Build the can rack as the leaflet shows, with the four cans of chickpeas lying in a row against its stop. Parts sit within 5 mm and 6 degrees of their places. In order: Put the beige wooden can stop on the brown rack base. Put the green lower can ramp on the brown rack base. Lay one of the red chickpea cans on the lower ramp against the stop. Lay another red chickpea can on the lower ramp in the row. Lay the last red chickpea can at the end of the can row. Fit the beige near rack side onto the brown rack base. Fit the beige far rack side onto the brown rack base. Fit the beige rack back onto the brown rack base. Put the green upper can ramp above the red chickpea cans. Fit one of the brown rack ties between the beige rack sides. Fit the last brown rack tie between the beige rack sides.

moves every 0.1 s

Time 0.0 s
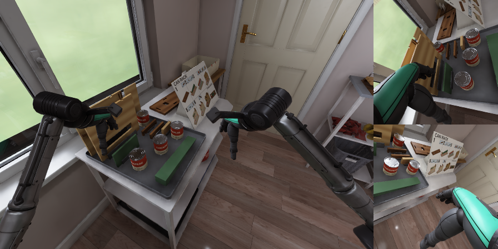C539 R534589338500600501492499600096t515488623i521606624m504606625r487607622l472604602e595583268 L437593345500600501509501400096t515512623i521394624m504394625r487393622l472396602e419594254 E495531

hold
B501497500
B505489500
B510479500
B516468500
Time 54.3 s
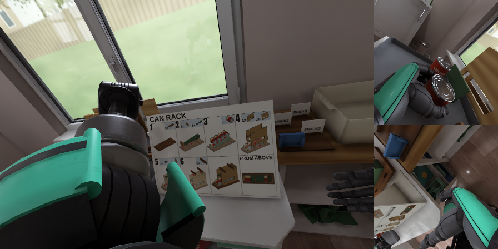C533 R564599306405521523527592528096t515488623i521606624m504606625r487607622l472604602e570576209 L386614367491524597600499510068t515495625i521414625m504411626r488413622l473417611e448532341 E563527

L500504503t500501500m500505500r500505500
Lm500505500r499500500
Lt500499500i500501500m500500499
Lt500489500i500505500m500502499r500501500
Lt501480499i500510500m500504499r501502500l500501500
Lt501476498i500513500m500507500r501504500
Lr500504500l500501500
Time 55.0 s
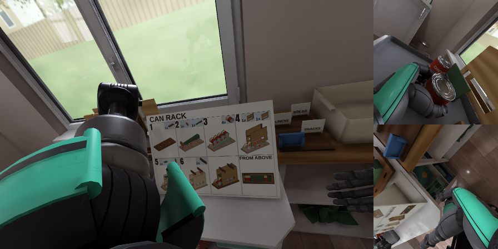C533 R564599306405521523527592528096t515488623i521606624m504606625r487607622l472604602e570576209 L386615368491524597600499510063t515493625i521416626m504414625r488414622l473411609e447533341 E563527

Lt501476497i499514499m500508499l500502501
hold
hold
L500493500500499499500l500499500
L500486501499498498500
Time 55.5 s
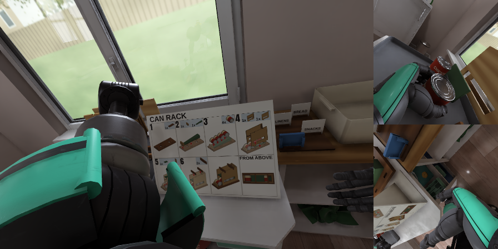C533 R564599306405521522527592528096t515488623i521606624m504606625r487607622l472604602e570576209 L386614368490524596599498511062t515493624i520416626m503415625r487414622l473412610e448532341 E563527

L500480503499495496500
L501477504498492494500
L502476506497489491500
L502478507497487489500
L502480506498486487500
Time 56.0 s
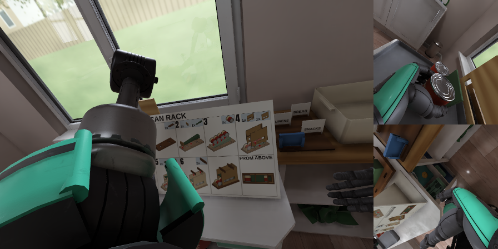C533 R564599306405521522527592528096t515488623i521606624m504606625r487607622l472604602e570576209 L386603371477531592595485528062t515493624i520416626m503415625r487414622l473412610e463519342 E563527

L502482506499486487500
L504484506500486487500
L505486506500486486500
L505488506500486486500e513476488
L506489507501486486500
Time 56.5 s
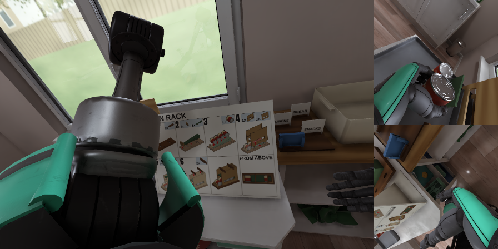C533 R564599306405521522527592528096t515488623i521606624m504606625r487607622l472604602e570576209 L388597373463539584577463551062t515492624i520416626m503415625r487414622l473412610e474505336 E563527

L508490508501486486500
L510491508501487487500
L512493509501487487500
L513494510502486486500
L516495511502486486500
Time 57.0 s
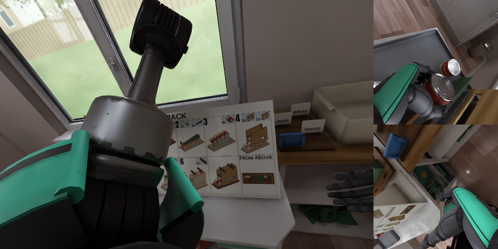C533 R564599306405521523527592527096t515488623i521606624m504606625r487607622l472604602e570576209 L393594378454548575551445566062t515492624i520416626m503415625r487414622l473412610e487504333 E563527

L518496511501487486500
L521497512501487486500
L522497513501487486500
L524497514500487486500
L526497514500487485500
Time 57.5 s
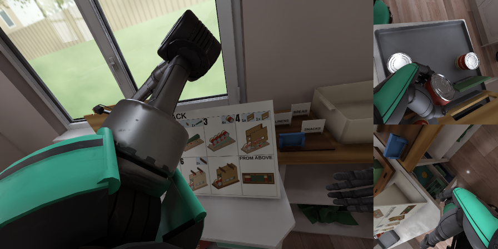C533 R564599306405521523527592527096t515488623i521606624m504606625r487607622l472604602e570576209 L405593384450559563518436574062t515492624i520416626m503414625r487414622l473412610e498512333 E563527

L529498515500487485500t503476498
L530498516500487485500
L532499516500487485500
L533499516499487485500
L535499516499488485500
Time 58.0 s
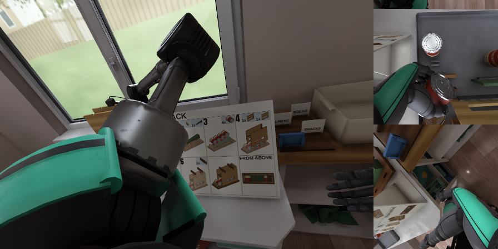C533 R564599306405521523527592528096t515488623i521606624m504606625r487607622l472604602e570576209 L423593392454573551482436575062t516492625i520415626m504414625r487414622l473412610e498513333 E563527

L536499515499488484500
L537500515499488484500t500477498i500514499m501508499
L536500515498488484500
L537500514498488484500
L537501513499488484500
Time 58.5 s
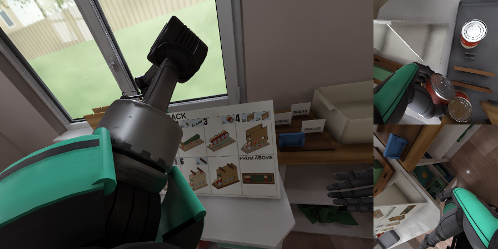C533 R564599306405521523527592527096t515488623i521606624m504606625r487607622l472604602e570576209 L443594400466586539449449569062t516492625i521416626m504414625r487414622l473412610e492513335 E563527

L537502512499488484500
L536502511498488484500
L536503511498488484500
L535504510499487484500
L534506508499487484500t499477497
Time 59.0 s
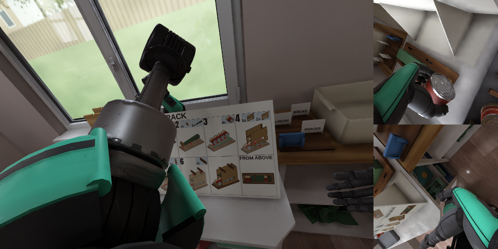C533 R564599306405521523527592527096t515488623i521606624m504606625r487607622l472604602e570576209 L463597405483594529423469556062t516492625i521416626m504414625r487415622l473412610e486514338 E563527

L532507506499487485500
L529510505499487485500
L528512504499487485500
L524514502499487486500
L520515499499488488500
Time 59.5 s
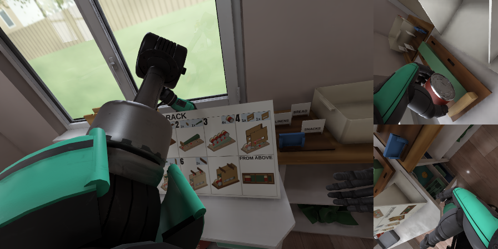C533 R564599306405521523527592527096t515488623i521606624m504606625r487607622l472604602e570576209 L478604407501597525407492536062t516492625i521416626m504414625r487415622l473412610e482516339 E563527

L514516495499490491500
L508515493500493494500
L503511493501496496500
L500507494e496499501
L499503496e497498500
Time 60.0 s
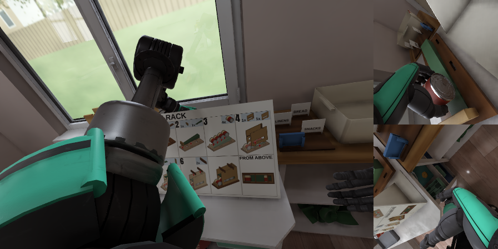C533 R564599306405521522527592528096t515488623i521606624m504606625r487607622l472604602e570575209 L482611404507597525404500528062t516492625i521416626m504414625r487415622l473412610e480516340 E563527

Le499499500
hold
hold
hold
L499500497
L498502496501501500500
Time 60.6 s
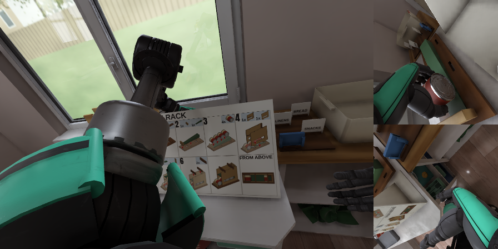C533 R564599306405521522527592528096t515488623i521606624m504606625r487607622l472604602e570576209 L481611403507597525404500528062t516492625i521416626m504414625r487415622l473412610e480516340 E563527

L498502495502501499500
L499502495502501499500
L499502495502501500500t498476498i500513499
L499502496502501500500
L499502497
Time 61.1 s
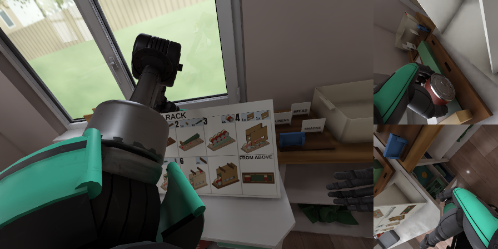C533 R564599306405521522527592528096t515488623i521606624m504606625r487607622l472604602e570576209 L481613402508596528404500530062t515492625i521416626m504414625r487414622l473412610e480515340 E563527

L499502498
L499501499
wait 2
L500500500t500488500i500507500m500504500r500502500
L500499500t501500500i500500501m500501500r500501500l500499500
Lt500501500i500499500m500499500r500499500
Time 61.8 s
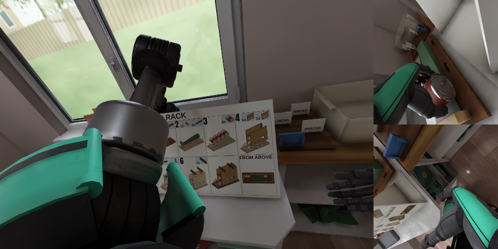C533 R564599306405521523527592528096t515488623i521606624m504606625r487607622l472604602e570576209 L481614401508596528405500530065t515494625i521415626m504414626r487414622l473412609e480516340 E563527

Lt500501500i500498500m500498500r500498500l500498499
Lt499501500i500498500m500497500r500497500l500498499
Lt499502500i500497500m500497500r500497500l500497499
L500499500t500503500i500497500m500497500r500496500
L501495502t500508500i500491500m500492500r500491500l500494498
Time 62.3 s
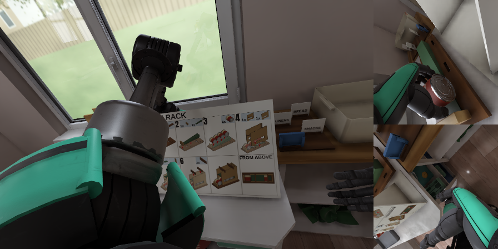C533 R564599306405521522527592528096t515488623i521606624m504606625r487607622l472604602e570576209 L481614402508596528405500530073t515498625i521410626m504409626r487409622l473408608e480516340 E563527

L502491505t500512500i500487500m500488500r500488500l499490496
L502488507t500509499l499492496
L501488508t500508499
L501488509501500500500
L502488508
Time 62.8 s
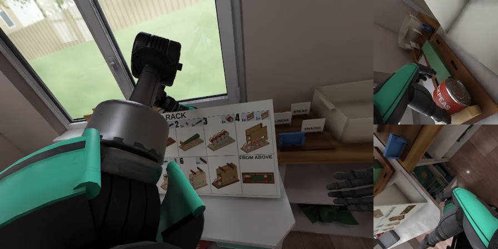C533 R564599306405521522527592528096t515488623i521606624m504606625r487607622l472604602e570576209 L482608406509595528404500530096t515510624i522398626m504398626r487398622l473402606e480515340 E563527

L503488508t500499501
L503488508
L502486509500500501500
L501484509500501502500
L498482507501504505500
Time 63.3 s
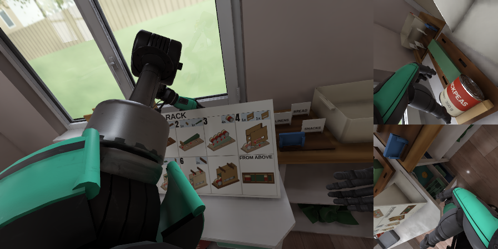C533 R564599306405521522527592528096t515488623i521606624m504606625r487607622l472604602e570576209 L483601410507596528405498531095t515509624i522398626m504398626r487398622l473402606e480514339 E563527

L495483504501506509500
L490485499501508512500
L486489495501510515500
L482491492501510516500
L479492491501510516500
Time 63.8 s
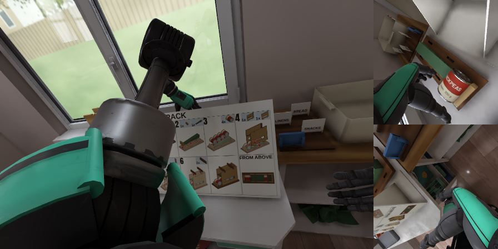C533 R564599306405521522527592528096t515488623i521606624m504606625r487607622l472604602e570576209 L475594409488594531415475545095t515509624i521398626m504398626r487398622l473402606e487512337 E563527

L475493490502510516500
L472494490502511517500
L469495489501510517500e512496494
L466496488501510516500
L462497488501510516500
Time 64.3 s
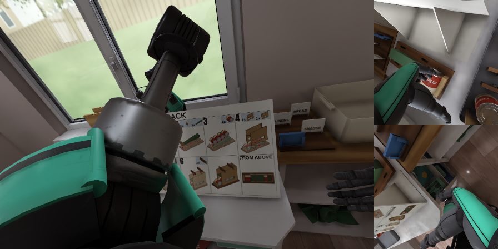C533 R564599306405521522527592528096t515488623i521606624m504606625r487607622l472604602e570576209 L458592403468587538436451559095t515509624i521398626m504398626r487398622l473402606e494509333 E563527

L460498487501510517500
L458499486500511517500
L456499485500511516500
L454500484500511516500
L453500483501511516500
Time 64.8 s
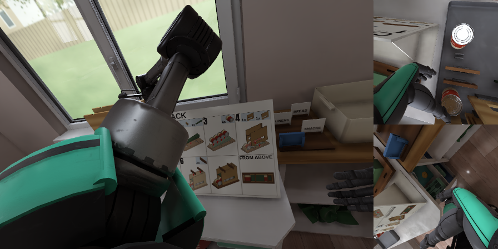C533 R564599306405521522527592528096t515488623i521606624m504606625r487607622l472604602e570576209 L434591396453575547466435568095t515509624i521398626m504398626r487398622l473402606e499511332 E563527

L452500483500511516500
L452500483500511516500
L453501483499511516500
L454501482499511516500
L456501482499511515500e493501504
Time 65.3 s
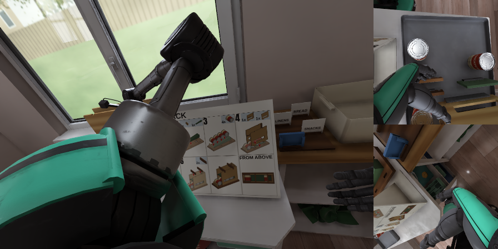C533 R564599306405521522527592528096t515488623i521606624m504606625r487607622l472604602e570576209 L412591388445562557496431572095t515509624i521398626m504398626r487398622l473402606e499514333 E563527

L458501482499511515500
L460502482498511515500
L462503483498511516500
L465503484498511516500
L468503484498511515500
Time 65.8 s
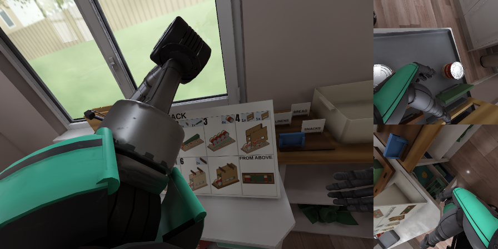C533 R564599306405521522527592528096t515488623i521606624m504606625r487607622l472604602e569576209 L389592379443547568534438571095t515509624i521398626m504398626r487398622l473402606e494514335 E563527

L470503484498511515500
L471504485498510516500
L474505486498510516500
L477505487498510515500
L479506488498511515500
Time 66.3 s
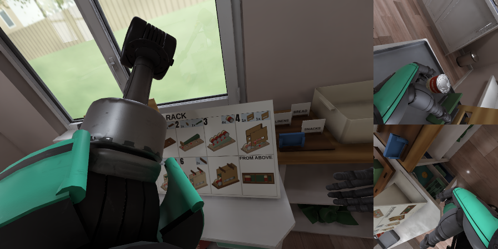C533 R564599306405521523527592528096t515488623i521606624m504606625r487607622l472604602e570576209 L376593373446535577562455564095t515509624i521398626m504398626r487398622l473402606e478509338 E563527

L481506489498511516500
L483507491499510516500
L484507492499510516500
L485507493499510516500
L486507495499511516500
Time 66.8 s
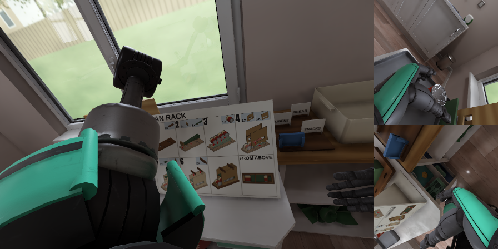C533 R564599306405521523527592528096t515488623i521606624m504606625r487607622l472604602e570576209 L367596369454522586584478550095t515509624i521398626m504398626r487398622l473402606e466519342 E563527

L487507497499511515500
L488508499500510514500
L489509501500508512500
L491509503500506509500
L493509505501504506500
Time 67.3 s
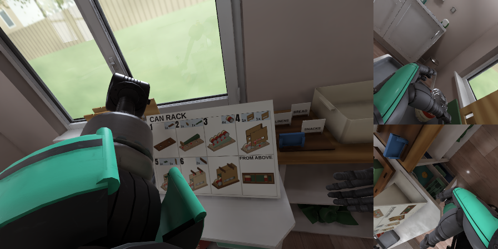C533 R564599306405521523527592528096t515488623i521606624m504606625r487607622l472604602e570576209 L362600370463514592593497537095t515509624i521398626m504398626r487398622l473402606e454531343 E563527

L495508506
L497504503500501501500
L500501501
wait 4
L500500500
L500501500
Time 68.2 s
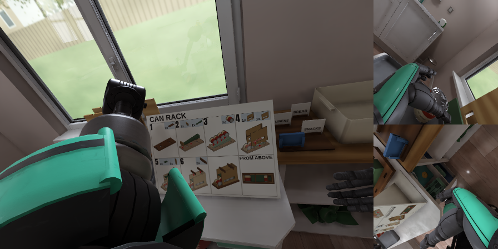C533 R564599306405521523527592528096t515488623i521606624m504606625r487607622l472604602e570576209 L361602371465512593594499535095t515509624i521398626m504398626r487398622l473402606e450533342 E563527

hold
hold
hold
L498504504t500495501i500504500m500504500r500504500l500506503
L497509508
L496512510i500504500m500504500r500504500l500505502
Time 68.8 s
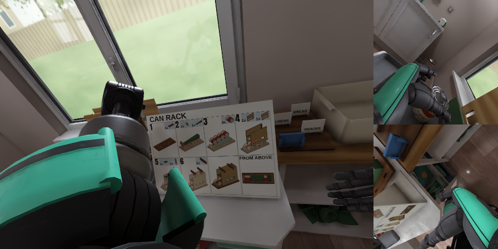C533 R564599306405521523527592528096t515488623i521606624m504606625r487607622l472604602e569576209 L360604373465512593594499535090t515506624i521402626m504400626r487401622l473406608e448534342 E563527

L496513511i500503500m500504500r500504500l500505501
L496513511i500504500m500504500r500504500l499505501
L496513511t500502499m500504500r500504500l499503500
L496512510t500506499i500503500m500505500r500504500l499499499
L496512510i500503499m500505499r500505500l499497498
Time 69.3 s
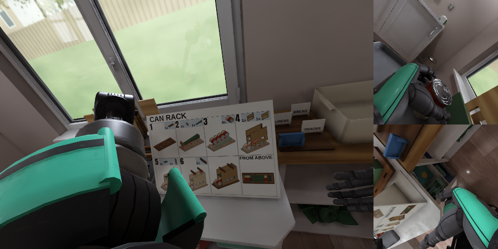C533 R564599306405521523527592528096t515488623i521606624m504606625r487607622l472604602e570576209 L358611379465512593594499535083t515506625i521407626m504408626r487407622l473418611e442538340 E563527

L497510508i500503500m500505500r500505500l499496498
L497507505i500504500m500505500r500505500l499496498
L499504503i500505500m500505500r500505500l499492498
Lm500505500r500505500
Li500505500m499500500r500500499
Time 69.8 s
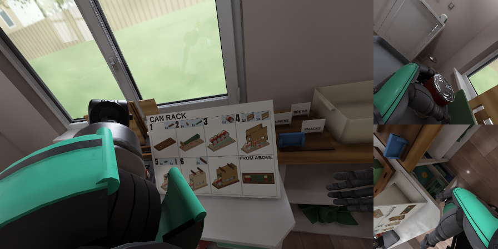C533 R564599306405521523527592528096t515488623i521606624m504606625r487607622l472604602e570576209 L357615382465512593594499535079t515508624i521414625m504415625r487415622l473411609e438540338 E563527

Li500505500m500499500r500499500
Li500505500
Lt500494502i500502500m500502500r500501500
Lt500485503i500506500m500505500
Lt500477503i499510499m500507499r500503500l500501500
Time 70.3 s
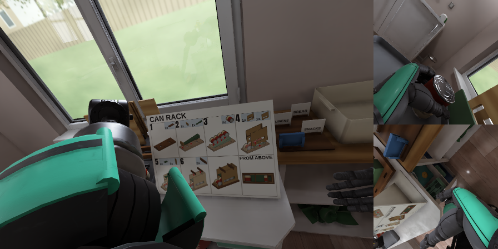C533 R564599306405521523527592528096t515488623i521606624m504606625r487607622l472604602e570576209 L357615382465512593594499535067t515500626i521418626m504417625r487415621l472410609e438540338 E563527

Lt500479502i499511499r500503500
Lt500483501i499512499m500507499r500503500l500501500
Lt501481500i500515498m500508499r500504500l500502501
Lt501478500i500516498m500509499
Lt501478499m500509498r500504500
Lt501477499i499516498l500499500
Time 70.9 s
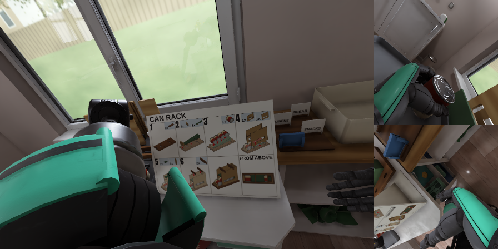C533 R564599306405521523527592528096t515488623i521606624m504606625r487607622l472604602e570576209 L357615382465512593594499535063t515497626i521419625m504418625r487418622l473412610e438540338 E563527

hold
Lr500504500
hold
L500498500
L501493500500499498500
L502486500500499497500e512488506
L505480500500498494500e523482509
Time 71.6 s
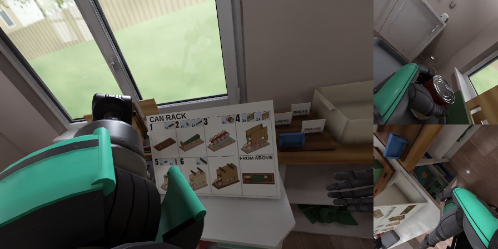C533 R564599306405521523527592527096t515488623i521606624m504606625r487607622l472604602e570576209 L358612382464514592593497536063t515497626i520420625m503419625r487418622l473412610e441538339 E563527

L508475499499497491500e532477510
L511472499499495487500
L514470500499493485500
L517469501500490484500
L519466502501489484500
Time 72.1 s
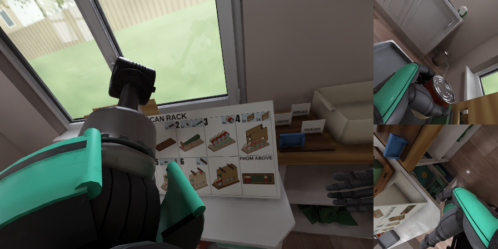C533 R564599306405521522527592528096t515488623i521606624m504606625r487607622l472604602e570576209 L365598381458525587584475548062t514497626i520420625m503419625r487418622l473412610e461523343 E563527

L522466503503489485500
L523467504504488485500
L525469506506488485500
L527470507507488486500
L529474508508488486500
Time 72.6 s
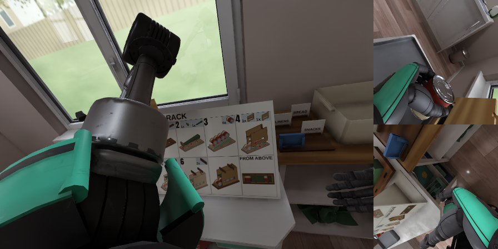C533 R564599306405521523527592528096t515488623i521606624m504606625r487607622l472604602e570576209 L377582383447530580562450560062t514497626i520420625m503419625r487418622l473412610e480508337 E563527

L531478510508489485500
L532482511508490485500
L533485512508491485500e532506490
L534488512508491485500e528506490
L536491512508491484500
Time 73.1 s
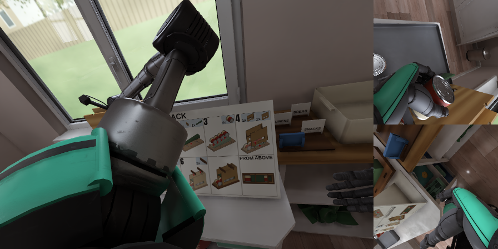C533 R564599306405521522527592527096t515488623i521606624m504606625r487607622l472604602e570576209 L394574388442534574534428560062t514497626i520420625m503419625r487418622l473412610e498509331 E563527

L537493512507491484500
L537495512506491483500
L538497512505491483500
L539499512504491483500
L541500513503492483500
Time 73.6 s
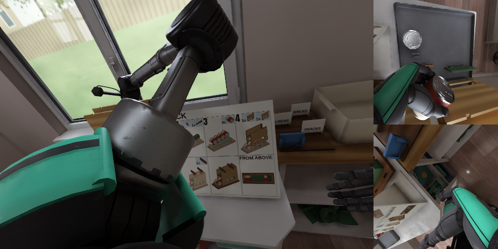C533 R564599306405521522527592528096t515488623i521606624m504606625r487607622l472604602e570576209 L414573394441545567500417556062t515497626i520420625m504419625r487418622l473412610e505508326 E563527

L542502512502492482500
L542503512501491482500
L542505511500491482500
L542506511500492482500
L542507511499492481500
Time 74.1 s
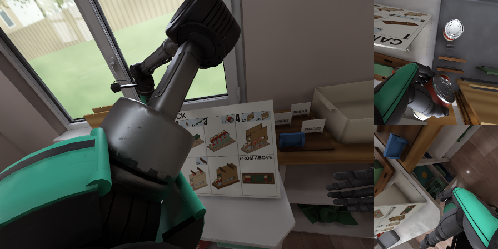C533 R564599306405521522527592528096t515488623i521606624m504606625r487607622l472604602e570576209 L436576400448562558466422552062t515497626i521420625m504419625r487418622l473412610e506506325 E563527

L542508510498492481500
L541508509497492482500
L541509508496492482500t500477500i500515498m501507499
L541510508495492482500
L540512507494492482500
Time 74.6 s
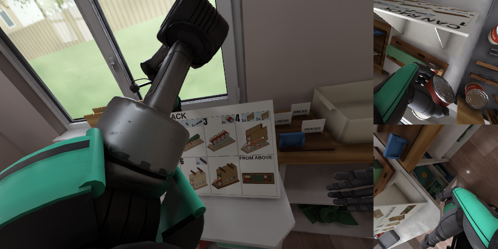C533 R564599306405521523527592528096t515488623i521606624m504606625r487607622l472604602e570576209 L458582404462581546436442550063t515497626i521420625m504419625r487418622l473412610e501505327 E563527

L540512507494493482500
L539512505494493483500
L539513504493492483500e485504510
L538515503493491483500
L536516502493491483500
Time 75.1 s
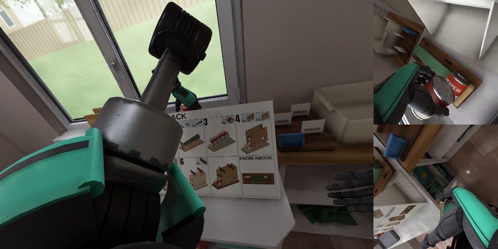C533 R564599306405521523527592528096t515488623i521606624m504606625r487607622l472604602e570576209 L479591406483594530415471544063t515497626i521420625m504419625r487418622l473412610e495508332 E563527

L535518499492492484500
L535519497492491485500
L532522494492491486500
L528523491493491488500t499476500i500515498r501504499
L520523489494492491500
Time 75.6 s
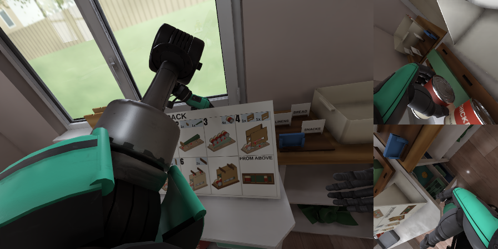C533 R564599306405521523527592527096t515488623i521606624m504606625r487607622l472604602e570576209 L497603402502599514405498531063t515497626i521420625m504419625r487418622l473412610e491515336 E563527

L513520488496494494500
L505515489498497496500
L501509492
L499503495
hold
